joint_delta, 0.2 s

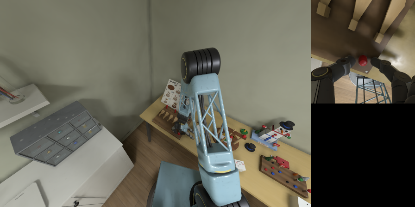R joints -26 46 -11 128 39 10 70, 524 125 843, 0 -3 -100, -1 -100 3, 34, tips 0 -30 176, 30 124 157, 0 27 179, -30 125 157. Torso joints 608. Base. Camera 17 224 1759, 66 17 -73, 25 -97 0

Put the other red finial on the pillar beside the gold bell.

R501500501500500500500499t500501500i500500500m500499500r500500501 B500500500
